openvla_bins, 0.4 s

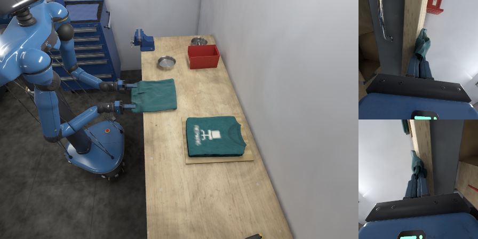R -316 -84 1398, 99 -3 16, -11 59 80, 6. L -329 -244 1511, 99 -2 16, 12 -59 -80, 8. Base. Camera 1991, 3 -58 -81

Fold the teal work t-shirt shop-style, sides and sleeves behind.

117 128 126 128 127 129 0 120 128 126 128 127 127 11 128 128 128
